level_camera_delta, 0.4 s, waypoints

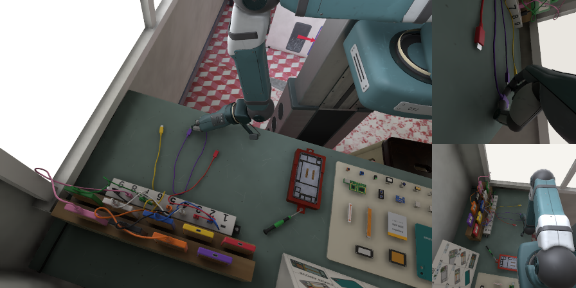R 15 799 476, -27 83 49, -92 -8 -39, 4, tips 17 33 106, 18 60 108, 7 44 64. Base. Camera 1599, 7 89 45, 100 -7 0

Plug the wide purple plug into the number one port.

R513452481482512498496t500504498i501492497m500501499 B500500500
